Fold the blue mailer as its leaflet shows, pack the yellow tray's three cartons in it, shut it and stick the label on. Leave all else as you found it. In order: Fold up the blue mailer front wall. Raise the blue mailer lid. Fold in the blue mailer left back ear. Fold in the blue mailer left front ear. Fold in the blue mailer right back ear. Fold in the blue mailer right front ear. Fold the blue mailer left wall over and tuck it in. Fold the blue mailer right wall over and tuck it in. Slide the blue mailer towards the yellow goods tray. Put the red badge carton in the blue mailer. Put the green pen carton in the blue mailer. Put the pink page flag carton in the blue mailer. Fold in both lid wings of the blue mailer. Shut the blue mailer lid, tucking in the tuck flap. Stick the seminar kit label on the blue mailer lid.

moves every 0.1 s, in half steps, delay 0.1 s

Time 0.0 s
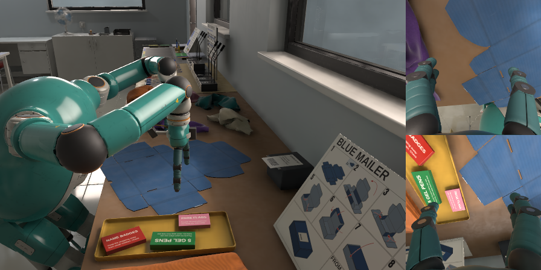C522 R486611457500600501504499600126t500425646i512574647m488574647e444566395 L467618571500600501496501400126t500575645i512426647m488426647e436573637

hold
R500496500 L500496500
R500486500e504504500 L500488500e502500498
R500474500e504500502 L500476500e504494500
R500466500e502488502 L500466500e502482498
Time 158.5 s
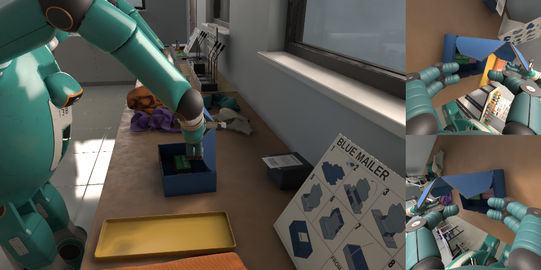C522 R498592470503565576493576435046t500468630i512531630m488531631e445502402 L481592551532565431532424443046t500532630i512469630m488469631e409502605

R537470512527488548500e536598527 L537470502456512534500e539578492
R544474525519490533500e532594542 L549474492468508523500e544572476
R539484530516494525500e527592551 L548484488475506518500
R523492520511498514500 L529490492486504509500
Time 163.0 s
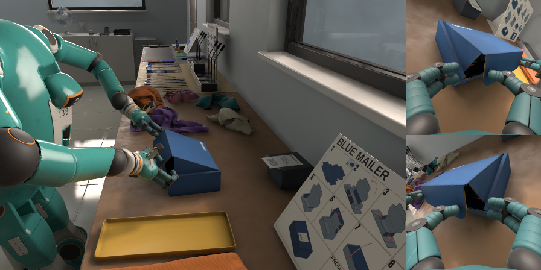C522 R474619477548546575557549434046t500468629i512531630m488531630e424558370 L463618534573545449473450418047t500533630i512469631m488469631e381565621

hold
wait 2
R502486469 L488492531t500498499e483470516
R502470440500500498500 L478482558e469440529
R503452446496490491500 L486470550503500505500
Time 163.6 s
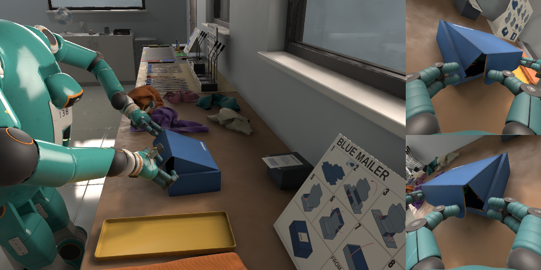C522 R475616472548546575556549433046t500468629i512531630m488531630e420554365 L461617539573545449473450417046t500532629i512469631m488469631e378559625

R504444462491480486500 L503464534505498513500t500501500
R508444478490476482500 L528456527504498518500
R504454491490476484500 L542452526504498520500
R504460499491476488500 L550450524506496517500
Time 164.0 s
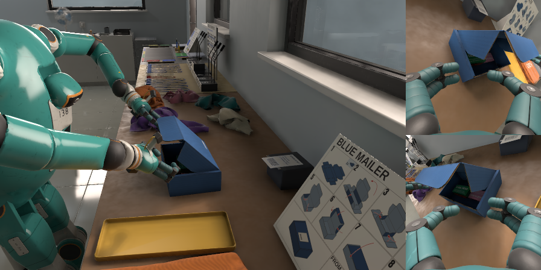C522 R476605465543545578571537440046t500468629i512531630m488531630e418541362 L464609547569554451480450416046t500532629i512469631m488469631e384539626

R504468501490476492500 L554454521505496515500
R506474501490478492500e512468508 L553460519506496517500
R507476503490480492500 L553466517506496517500
R507480503489480494500 L552472511505498515500
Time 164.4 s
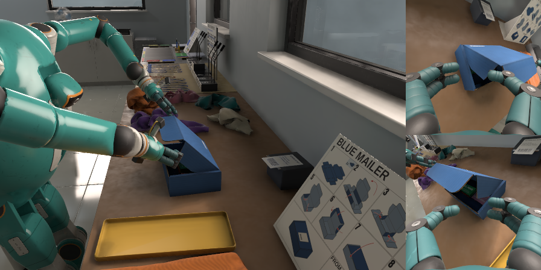C522 R476598465533548581582528450046t500468629i512531630m488531630e420534363 L473600552564562455488451414046t500532629i512469631m488469631e392525623

R506478509488478492500 L551478508505498515500
R507478513484476491500 L550488504505496515500
R506480517482474492500 L552496493505494515500
R506480519480476492500 L557502478505494515500
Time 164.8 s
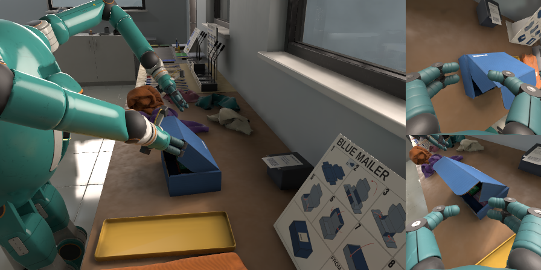C522 R477593467522556580592517464046t500468629i512531630m488531630e426525368 L486596553557571459496452412046t500532629i512469631m488469631e409503606

R504482520478478492500 L559506461507496515500e583444372
R505484522476478493500 L560508444507496515500e576464367
R505486522478480492500 L558512436505496513500e563490382
R505490522478484492500 L552516438503496514500e551510403
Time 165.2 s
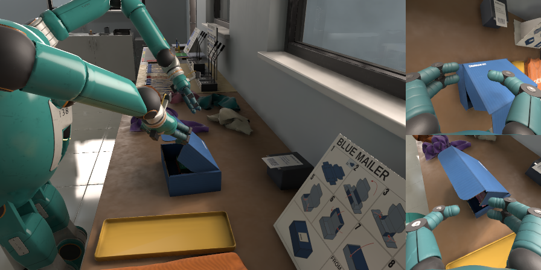C522 R478590472512568573597507478046t500468629i512531630m488531630e432517375 L499597544549579463504456410046t500532629i512469631m488469631e426496578

R505486522478484490500 L552512436503496512500e541520414
R503488524478484490500 L551516432503496514500e537532416
R503490526475484489500 L552520426503496514500e535544415
R504492528473486489500 L548526428503494514500e532554422
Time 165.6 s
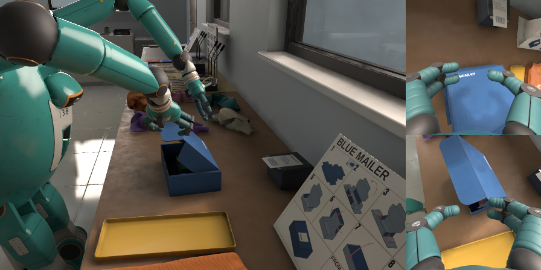C522 R479587477509578562599497490046t500468629i512531630m488531630e438509385 L511601529542584466510459409046t500532629i512469631m488469631e434503559

R504490530473488487500 L543524435503494514500e526560431
R502492530472488485500 L534528450503496514500e521564444
R502490530472490483500 L525528464503496512500e514562460
R502492530472492483500 L512536479502496510500e510556479
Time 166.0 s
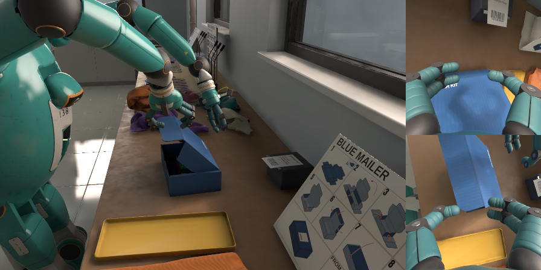C522 R480586483512588545599485502046t500468629i512531630m488531630e443499399 L520607517533589470517463409046t500532629i512469631m488469631e439516547

R502492530474492483500 L504542491501498506500e507550494
R501494533473494481500 L500560498e507556505
R501494533473494481500 L498568498e504558511
R500494531475496479500 L494562499e502552510
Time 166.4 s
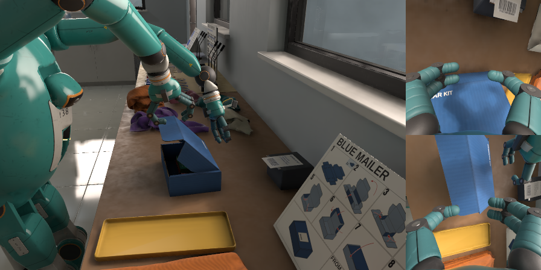C522 R480584489523593527596473511046t500468629i512531630m488531630e444490415 L520618515529591471520465409046t500532629i512469631m488469631e441529547

R503494532477498478500 L494548499e499542506
R503494534479500478500 L496526499e499524504
R504502536481500479500 Le500508502
R505514544489500488500 L500502500
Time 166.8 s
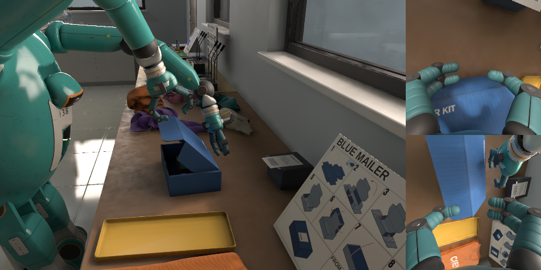C522 R481583495536592513591462517046t500468629i512531630m488531630e443485429 L519627515530591471520465409046t500532629i512469631m488469631e440535548

R506522546
R504516528
hold
hold
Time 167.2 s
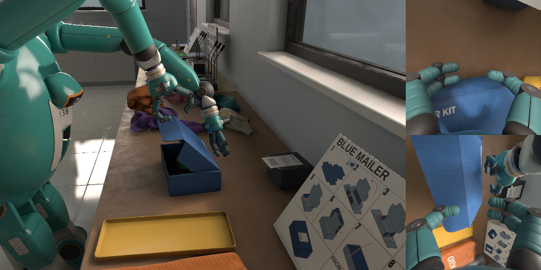C522 R482587503541591508589458519046t500468629i512531630m488531630e444488441 L519627515530591471520465409046t500532629i512469631m488469631e441535548

hold
hold
hold
hold
hold
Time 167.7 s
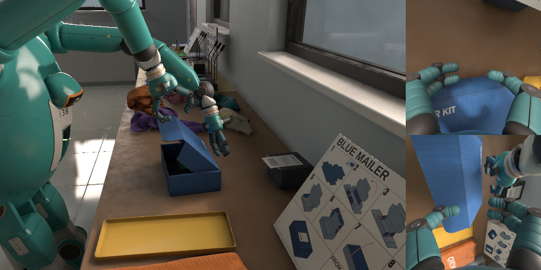C522 R482587503541591509589458519046t500468629i512531630m488531630e444488441 L519627515530591471520465409046t500532629i512469631m488469631e441535548

R496524499 L496518499499500504500
R489546498e509516521 L491534498499502506500e498542502
R485552497 L487534499e500530508
R483544497 L488516501500500500500e500502510
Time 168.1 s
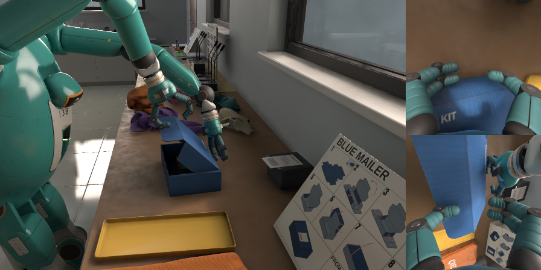C522 R480594503541591509589458519046t500468629i512531630m488531630e445490444 L517633514527592471520465409046t500532629i512469631m488469631e440540548

R487542497t500499500 L491504498
R493544497 L496504499
R500544500
R504546499
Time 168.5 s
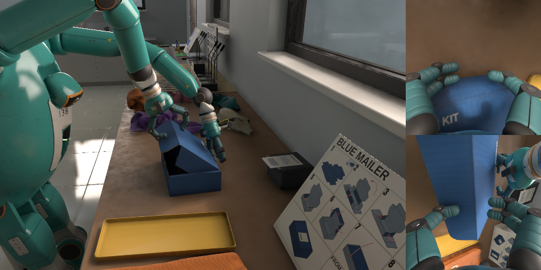C522 R478603503541591509589458519046t500468629i512531630m488531630e448496446 L516633514527592471520465408046t500532629i512469631m488469631e440540549

R508546500t500500501
R513542501
R515534503
R515528503500500498500t500501501
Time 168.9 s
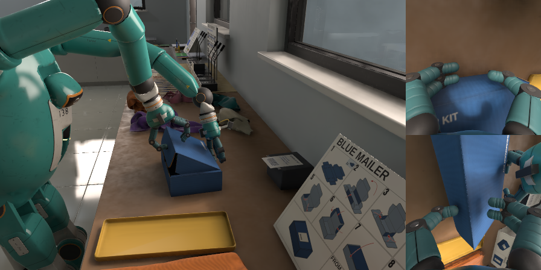C522 R479612503540591509589459519048t500466629i512531630m488531630e450503448 L517633515527592471519465408046t500532629i512469631m488468631e440540549

R513524503t500502501 L497502497m500501499
R509520502t500503501
R506512501t500503501
Rt500504501 Lm500501500
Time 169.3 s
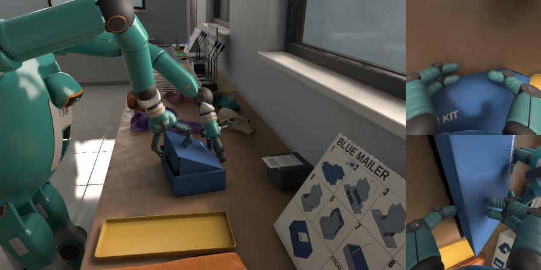C522 R480617503540591508589459520048t500466630i512531630m488531630e451506449 L516633515526592471519465408046t500532629i512469631m488469630e440540549

hold
Rm500501501
hold
Rt500503500
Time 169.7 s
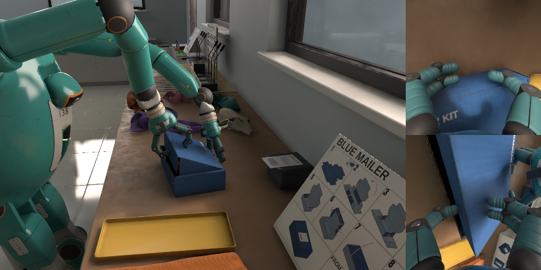C522 R480617503541591508589459520047t500467630i512531630m488531631e451507449 L516633515527592471519465408046t500532629i512469631m488469630e440540549

R510506498500494498500
R517516492500486498500e505508495 Lm500501501
R514522491500488500500m500499500e505512495
R505520495t500503499
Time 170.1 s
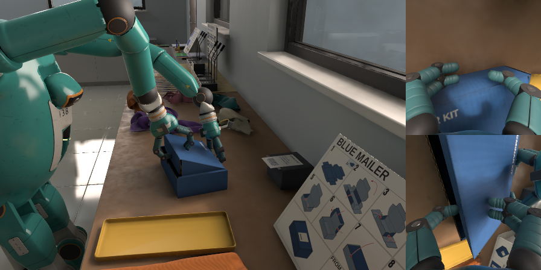C522 R482619502540591511587458525048t500467631i512532630m488532631e452508449 L516633515527592470519465408046t500532629i512469631m488469631e440540549

R499512496497500513500i500499501m500498500e506516489 Lm500502500
R495508497490502531500e514528470
R495504497487502544500e518546461
R491510496485500552500t500505498m500497500
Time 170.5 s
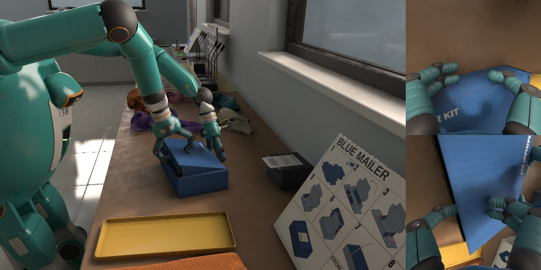C522 R481621501527596506592473527049t500466631i512532630m488533631e453511446 L516633515527592471519465408046t500532629i512469631m488469631e440540549

R491512496485500552500
R491516498488500550500t500505498i500497500m500497500
R492516500490500539500m500499500
R494518499493500526500t500499499m500501500
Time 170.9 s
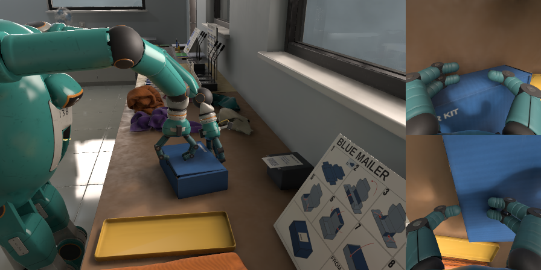C522 R478624500491600497596510528042t500471629i512531630m488530630e456525444 L516633514526592471520465408046t500532629i512469631m488470631e440540549

R496516499496500517500t500497500 Lm500500499
R498510498i500500501
R496504499500498500500t500498501i500501502m500502501 Lm500499500
R493486497502498491500m500503502
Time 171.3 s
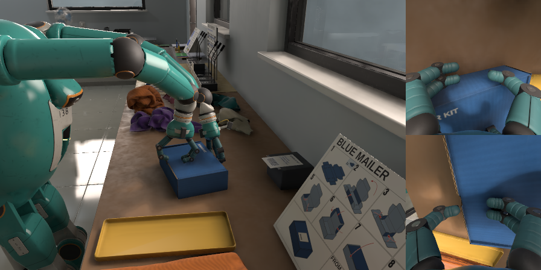C522 R478625500483598494594518528044t500468629i512529630m488530630e456531446 L516633514527592471520465409046t500532629i512469631m488470630e440540549

R491464496504500483500i500502502
R487442497507500476500m500501500 Lm500499500
R485446497508500478500i500501500
R491472498505500487500m500499500
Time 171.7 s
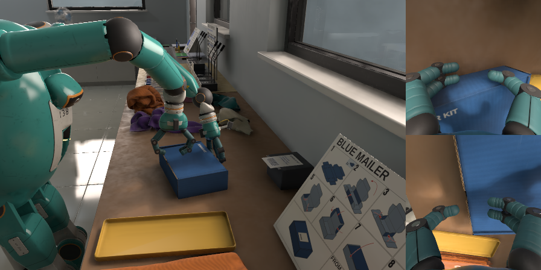C522 R475615500499600499596501528046t500468630i512531631m488532631e456517440 L516633514527592471520465409046t500532629i512469631m488469631e440539549

Ri500500499
R500500500
hold
Rt500499501i500501501m500501501 Lm500501500
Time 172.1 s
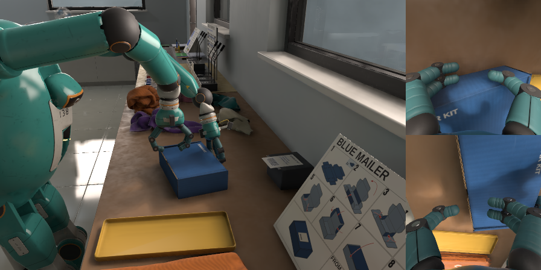C522 R475614500501600500596500528046t500468630i512531631m488531631e455516439 L516633514527592471520465409046t500532629i512469631m488469631e440539549

Rt500493508i500508508m500508508
Rt500479515i500523515m500523515
Rt500466514i500534514m500534514
Rt500469508i500529508m500529508
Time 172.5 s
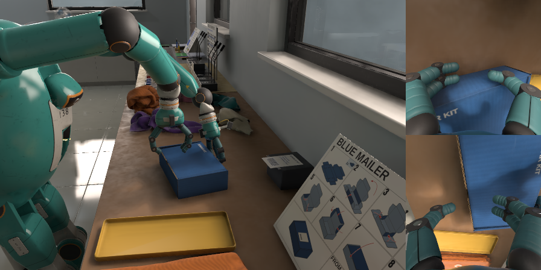C522 R475614500500600500596500528076t500454642i512547643m488547643e455516439 L516633514527592471520465409046t500532629i512469631m488469631e440539549

hold
Rt500490499m500507500
Rt500495499i500505500m500505499
hold
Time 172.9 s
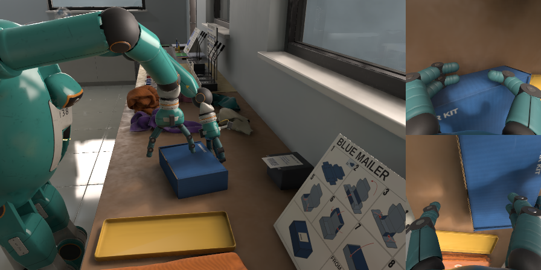C522 R475614500500600500596500528126t500427646i512570647m488571647e455516439 L516633514527592471520465409046t500532629i512469631m488469631e440539549

hold
R509476492520520506500t500506500i500495500m500495500 L504476507t500493500i500505500m500505500
R517452482539540512500t500512500i500488500m500488500 L505450515e500466527
R522452479546548515500t500512500m500489500 L504440520502498502500i500505500m500505500e499460535
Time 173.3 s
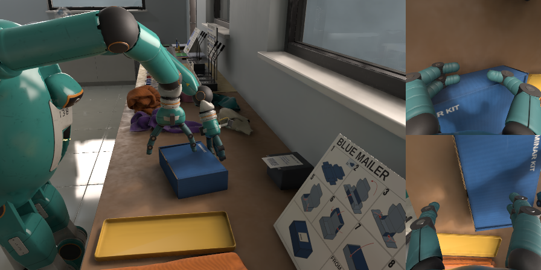C522 R477609498497599515599501514119t500431646i512568647m488567647e455514428 L517628516527592471520465409038t500528629i512472631m488473631e440535552

R525468484544548515500t500510499i500490499m500490499 L495450524505498505500t500497500i500505500m500505500
R528478486542548516500t500507499i500490499m500489499 L489454533511496512500t500502500i500501500m500501500
R532478489542548514500t500505500i500489500m500489500e483520422 L486448538516494517500t500498499i500503499m500503499e498460502
R534484489542550514500t500505500i500488500m500488500e483524432 L478456540521494520500t500499500i500501500m500501500e497472503
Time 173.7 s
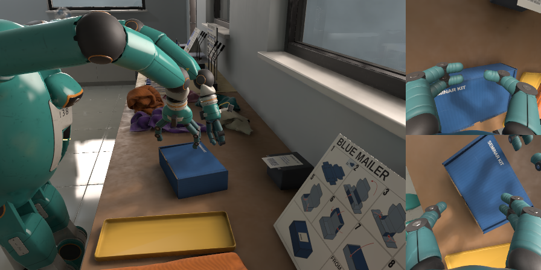C522 R483602496498588547597513479095t500442645i512554647m488553646e453518409 L515616523521595479525474407033t500526629i512476631m488476630e440526555

R535488491542552516500t500506500i500488500m500487500 L471468539521494522500t500498499i500503499m500503499e498480498
R537492490540550516500t500508500i500488500m500488500 L470482531518494519500t500495498i500506498m500506498e500486498
R541494491538550516500t500509500i500488500m500488500 L468492521515496515500t500499500i500501500m500501500e498486502
R543496493538552516500t500509500i500488500m500488500 L455502510513496514500i500498501m500498501
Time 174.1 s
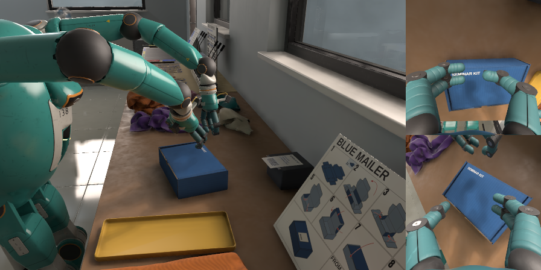C522 R491600494509573568583532454075t500449645i512542647m488541647e450523399 L509612529509599491531489406026t500523628i512480629m488480629e440522556

R542498495538552516500t500509500i500488500m500488500 L445510501511496512500t500502502
R546498496538552514500t500509500i500489500m500490500 L448510495508498509500t500501501e496482511
R548504496536554517500t500511500i500495500m500495500 L456516493506498507500
R551506497534554517500t500512500i500496500m500496500 L474512495503498503500
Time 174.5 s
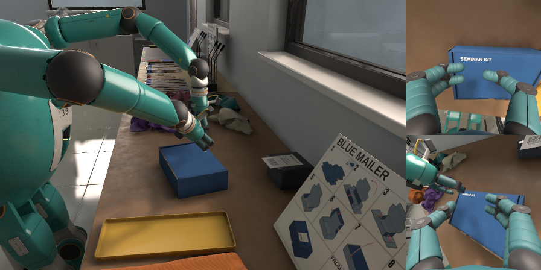C522 R503599493534552578550561438049t500462645i512528647m488527647e447533392 L496614529501600499534499406030t500524629i512477631m488477630e439517558

R553508499534554517500t500512500m500498500
R557510500534554517500t500502499i500495499m500496499
R559510500532556518500t500502500i500499500m500499500
R560510502530558518500t500503500i500498500m500498500
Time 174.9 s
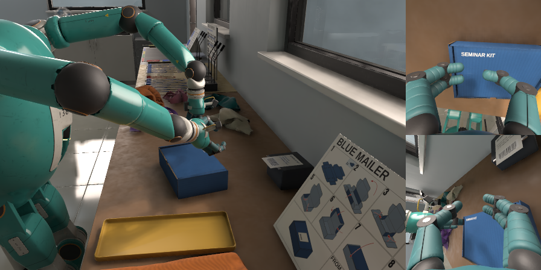C522 R516601493559539570514581443037t500470645i512524646m488524646e449538397 L495615529501600500535499406030t500524629i512477631m488477630e439517557

R560510502528556518500t500509499i500496499m500496499
R562514501527556521500t500501500i500499500m500501500
R564514503525558519500t500500501i500502500
R562512505523560520500t500498501
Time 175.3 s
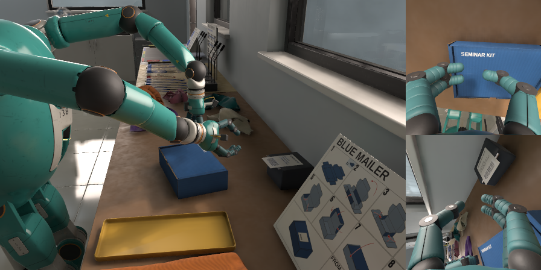C522 R531603493580537548480591463032t500474645i512523646m488524646e454542409 L495615529501600500535499406030t500524629i512477631m488477630e439517557

R559510506523558520500
R548508506518550517500
R536506505513540514500
R521502502508522507500
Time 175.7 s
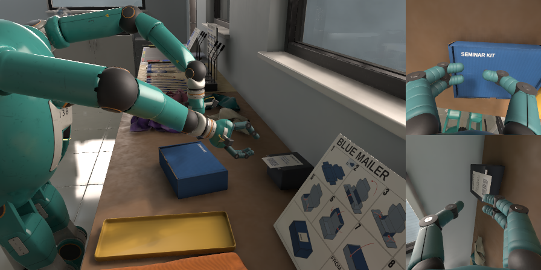C522 R541606493587543524460590486034t500474646i512525646m488525646e456544421 L495615529501600500535499406030t500524629i512477631m488477630e439517557

R506500501
hold
hold
R500502502498500500500 L500498500
R498514502498500502500e503522493 L500494500
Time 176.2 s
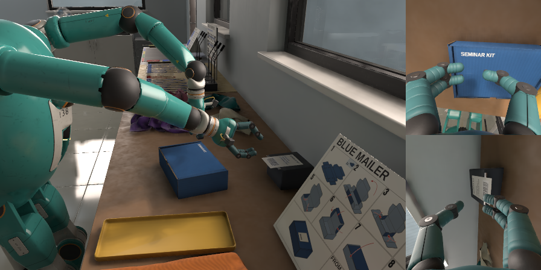C522 R542606493588544519457590490035t500474646i512525646m488525646e456545425 L495615529501600499535499406030t500524629i512477631m488477630e439517557

R498530500e507546484 L502494500e508490510
R497542497500500502500e513560477 Le515492515
R502530500e517558474 L502496502e514488517
R502526500e517558476 L500496502e512492518
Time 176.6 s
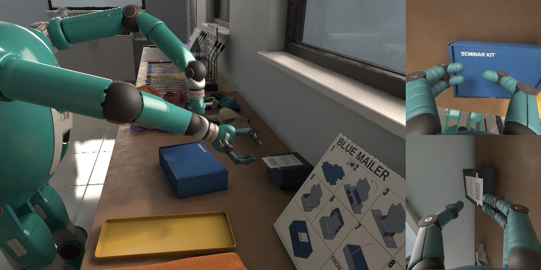C522 R542614493587546519455589490035t500474646i512525646m488525646e458557421 L495615529500600499535499406030t500524629i512477631m488477630e441515560

R502514502e514552479 L500496502502500500500e509498514
R502504502499500496500e508544482 L500498500e506502511
R504496499e501532487 L500500500
R502490500502500498500e498516492
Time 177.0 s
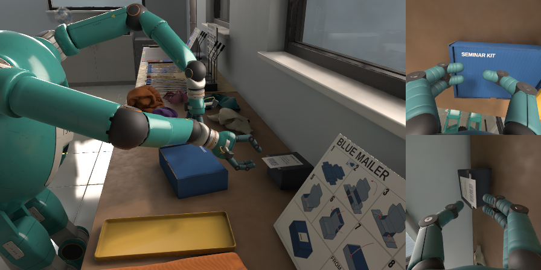C522 R542617493587545519456589490035t500474646i512525646m488525646e461565418 L495615529501600500535500406030t500524629i512477631m488477630e443515562

R502492500502500498500
L500504500
hold
hold
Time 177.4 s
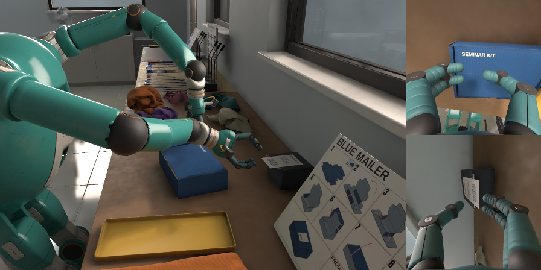C522 R542615493588544519457590490035t500474646i512525646m488525646e460567417 L495614529501600500535500406030t500524629i512477631m488477630e443515563

R509516504t500506499i500496500m500496500
R520530508502498498500
R524536509t500505500i500496500m500496500 L500502500
R524532509502498498500t500503500i500496500m500496500
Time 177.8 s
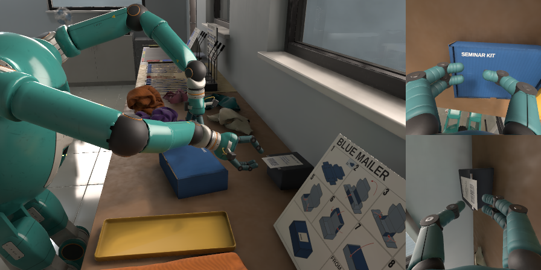C522 R545620494588543520458590490027t500478645i512522646m488522646e460571420 L495614529501600500535500406030t500524629i512477631m488477630e443516563

R528522508501498496500i500498500m500499500
R530514508501500494500t500506498i500495499m500495499
R524506507501500496500t500501500i500499500m500499500
R515502505t500505498i500496499m500496499
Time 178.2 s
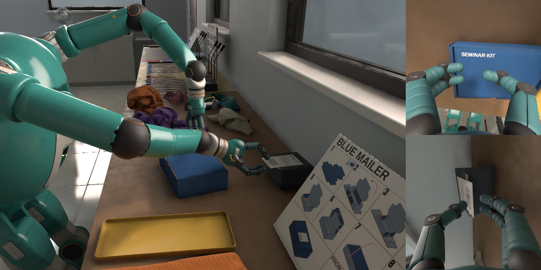C522 R551623496589540521461592491021t500481645i512519646m488519646e459573425 L495614529501600500535500406030t500524629i512477631m488477630e443515563

R508498500t500500501i500500501m500500501
Rt500498501
hold
hold
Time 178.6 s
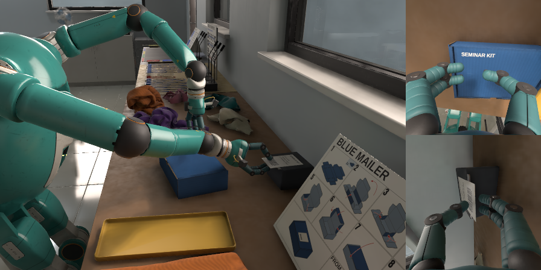C522 R553624496589539521462592491019t500482645i512518647m488518647e460574427 L495614529501600500535500406030t500524629i512477631m488477630e443516563

Rt500504500i500495500m500496500
Ri500494500m500495500
Rt500505500i500494500m500494500
Rt500504500i500494500m500494500
Rt500504501i500494500m500494500
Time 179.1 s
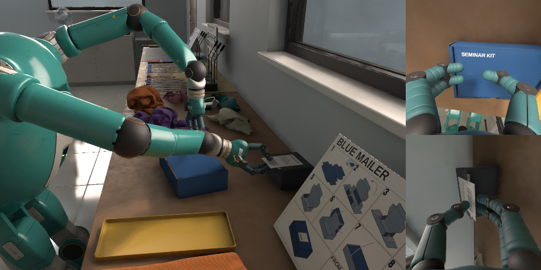C522 R553624496589539521462592491010t500486645i512513647m488513647e460574427 L495615529501600500535500406030t500524629i512477631m488477630e443516563

Rt500504500i500494499m500494499
Rt500505500i500494500m500494500
Rt500506500i500496500
Rt500505498i500497499m500497499
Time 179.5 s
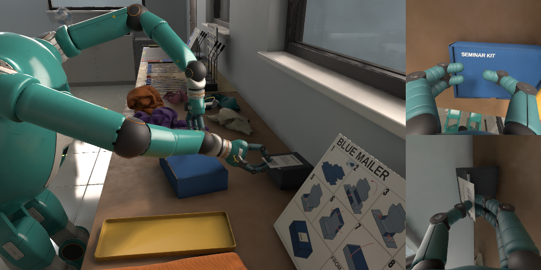C522 R553624496589540521462592491000t500490646i512507647m488507647e460574427 L495615529501600500535500406030t500524629i512477631m488477630e443516563

Rt500512493i500491495m500492495
Rt500519489i500485492m500486492
Rt500519488i500485491m500486492
R500500500t500520489i500485492m500486493
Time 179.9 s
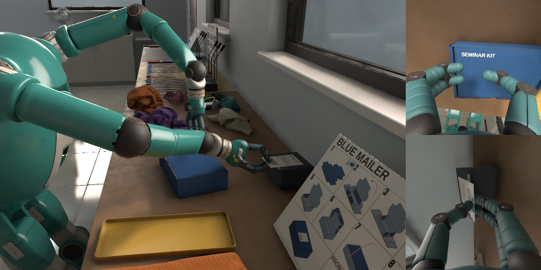C522 R553624496589539521462592491000t500492645i512505646m488505646e460574427 L495615529500600500535500406030t500524629i512477631m488477630e443516563

R500492500501500496500
R498482500502500491500t500519490
R496470499503500485500
R491456498504500481500
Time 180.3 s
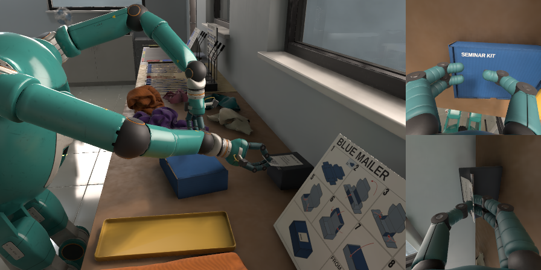C522 R553622496591536521465593492000t500493644i512505646m488505646e459574426 L495615529500600500535500406030t500524629i512477631m488477630e443516563

R487446495504500481500
R478442494503500487500
R455452489502500498500
R435462485498500509500
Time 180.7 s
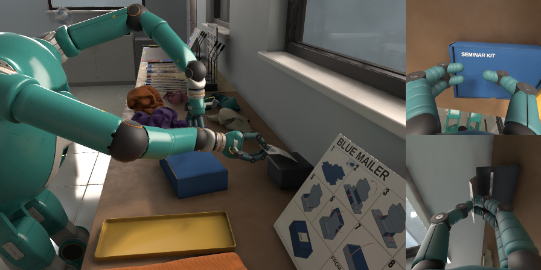C522 R550610495594524522476597494000t500493645i512505646m488505646e459573420 L495615529500600500535500406030t500524629i512477631m488477630e443516563

R442478486497500513500
R459486490497500513500
R479494496
hold
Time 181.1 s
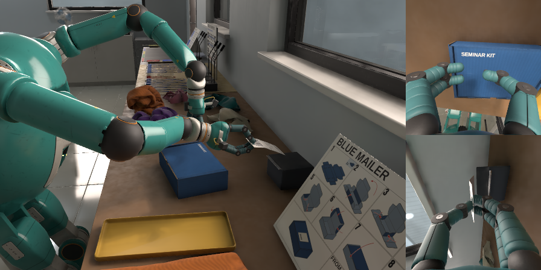C522 R538605492592532522469595493000t500493645i512505645m488505646e459568411 L495614529500600500535500406030t500524629i512477631m488477630e443516563

hold
hold
R500498500 L500502500
R502488500 L500506500
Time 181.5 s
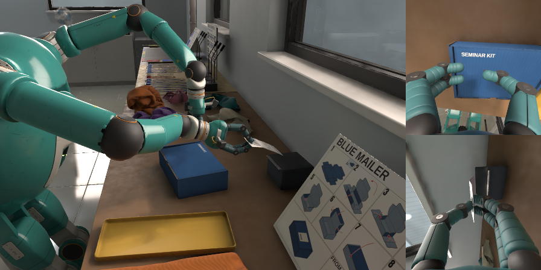C522 R537604492592533522468594492000t500493645i512505645m488505646e459567411 L495615529500600500535500406030t500524629i512477631m488477630e443516563

R502472500500500498500e488490501 Le498502492
R502462502e478484505 L500502500e493500485
R500460500502500498500e473474508 L500498498498500500500e488500482
R498478498e473478510 Le488512482
